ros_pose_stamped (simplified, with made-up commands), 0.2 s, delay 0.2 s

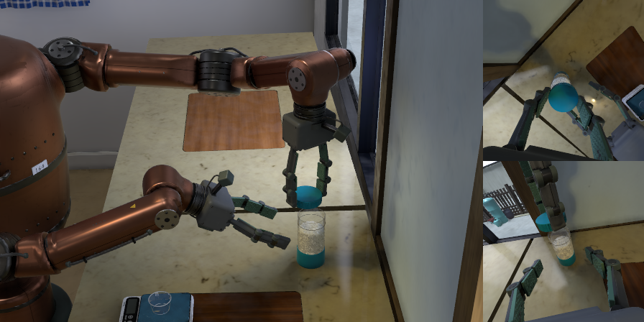R 647 345 105, 47 72 -50, 84 -54 0, 100. L 682 405 182, -1 -1 -100, -23 -97 1, 64. Camera 1490 -545 983, -63 59 -50, 70 71 -3
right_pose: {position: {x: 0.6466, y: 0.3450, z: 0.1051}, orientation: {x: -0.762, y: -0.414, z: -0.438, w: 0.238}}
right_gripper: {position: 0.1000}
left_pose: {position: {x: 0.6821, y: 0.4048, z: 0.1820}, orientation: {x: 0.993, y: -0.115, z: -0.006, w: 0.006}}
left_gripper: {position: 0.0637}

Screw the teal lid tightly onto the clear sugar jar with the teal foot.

right_pose: {position: {x: 0.6514, y: 0.3523, z: 0.0957}, orientation: {x: -0.764, y: -0.406, z: -0.443, w: 0.233}}
left_pose: {position: {x: 0.6916, y: 0.4112, z: 0.1782}, orientation: {x: 0.995, y: -0.100, z: 0.000, w: 0.001}}
left_gripper: {position: 0.0530}
